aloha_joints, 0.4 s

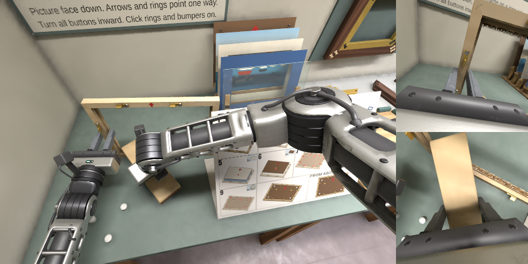R joints 74 -9 -110 83 -123 61 58, 361 164 39, 24 23 -94, 73 -68 2, 71. L joints -27 4 9 116 -3 1 11, 427 305 124, 99 11 1, 11 -99 0, 21. Torso joints 484. Base. Head 5 50. Camera 116 6 532, 64 6 -77, 9 -100 0
[-0.463, 0.071, 0.162, 2.016, -0.057, 0.017, 0.194, 0.19, 1.293, -0.161, -1.919, 1.456, -2.140, 1.063, 1.015, 0.65, 0.484, 0.000, 0.000, 0.000, 0.087, 0.871]

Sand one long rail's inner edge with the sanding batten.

[-0.463, 0.074, 0.159, 2.015, -0.055, 0.015, 0.196, 0.00, 1.275, -0.242, -1.894, 1.270, -2.073, 1.039, 0.893, 0.56, 0.484, 0.000, 0.000, 0.000, 0.087, 0.871]
